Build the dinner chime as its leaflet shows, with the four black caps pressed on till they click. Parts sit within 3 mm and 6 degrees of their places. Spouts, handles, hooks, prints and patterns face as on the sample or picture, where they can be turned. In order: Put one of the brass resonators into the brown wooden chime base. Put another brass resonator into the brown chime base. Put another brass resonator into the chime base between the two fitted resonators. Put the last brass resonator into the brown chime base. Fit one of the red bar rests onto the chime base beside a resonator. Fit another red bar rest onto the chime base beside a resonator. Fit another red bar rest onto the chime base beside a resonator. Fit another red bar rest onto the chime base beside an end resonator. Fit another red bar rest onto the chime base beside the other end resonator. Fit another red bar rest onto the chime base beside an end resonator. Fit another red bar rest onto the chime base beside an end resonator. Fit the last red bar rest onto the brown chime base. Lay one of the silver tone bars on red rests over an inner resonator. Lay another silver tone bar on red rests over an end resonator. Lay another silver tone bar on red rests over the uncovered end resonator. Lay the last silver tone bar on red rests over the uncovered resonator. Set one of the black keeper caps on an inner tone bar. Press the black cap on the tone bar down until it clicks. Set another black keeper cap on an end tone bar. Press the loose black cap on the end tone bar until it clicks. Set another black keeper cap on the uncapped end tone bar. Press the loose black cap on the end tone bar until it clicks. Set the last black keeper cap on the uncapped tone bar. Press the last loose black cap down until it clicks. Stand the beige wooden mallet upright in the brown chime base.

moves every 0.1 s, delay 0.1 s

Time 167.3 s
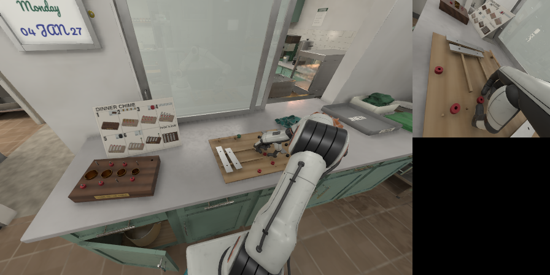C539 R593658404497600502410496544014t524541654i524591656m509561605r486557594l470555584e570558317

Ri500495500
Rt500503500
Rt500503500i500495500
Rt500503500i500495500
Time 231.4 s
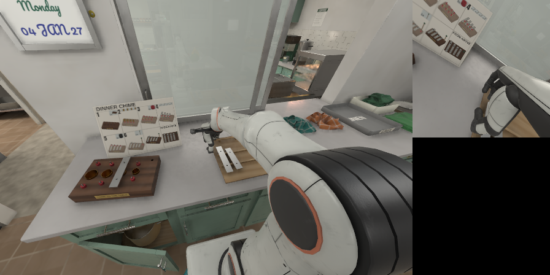C539 R508632397499600500483500599030t523531656i523602657m509562606r486557594l470556585e534534269

R546500516500518498500
R546499516501519498500
R546499515501519498500
R546499516501519498500
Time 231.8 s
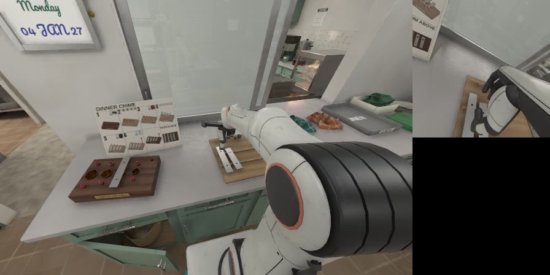C539 R527632403499600500511500599030t523531656i523602657m509562606r486557594l470556585e534534273

R546500516500518498500
R546500516500518498500
R545500515501518498500
R544500515501519498500
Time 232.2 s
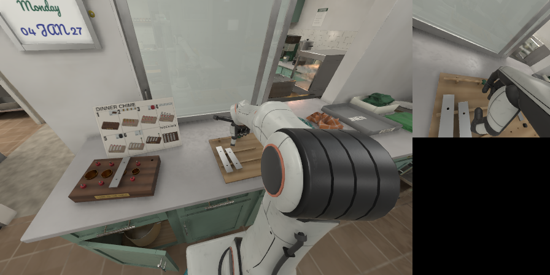C539 R547632410499600501538500592030t523531656i523602657m509562606r486557594l470556585e534535280

R545499515500519498500
R546499516500519498500
R545500516501518498500
R545500515501518498500
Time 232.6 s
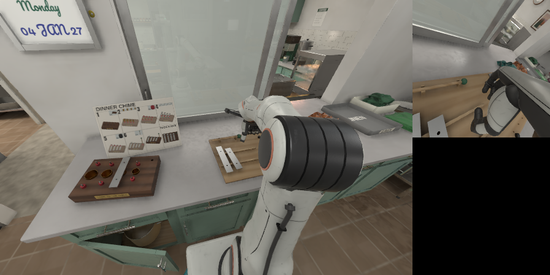C539 R567632417500600501563500578030t523531656i523602657m509562606r486557594l470556585e537537290

R546500515500519498500
R545500516500519498500
R545500516500518498500
R545500516501518498500
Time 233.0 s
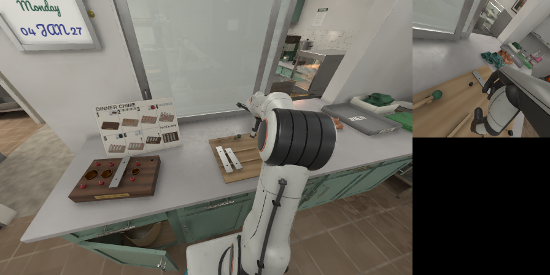C539 R587632424501600500582499557030t523531656i523602657m509562606r486557594l470556585e541542303

R545502515501519498500
R544506515500519498500
R544511515500517498500
R540521514501513498500
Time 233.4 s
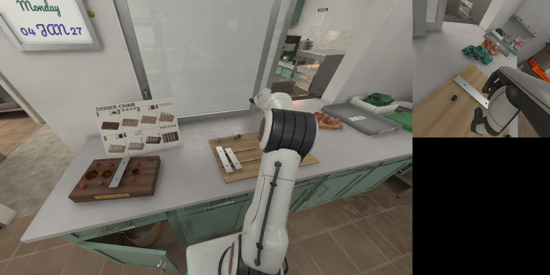C539 R607635430501600500594499533030t523531656i523602657m509562606r486557594l470556585e548550317

R535530512501509499500
R523533507501504499500
R511529503
R503519501
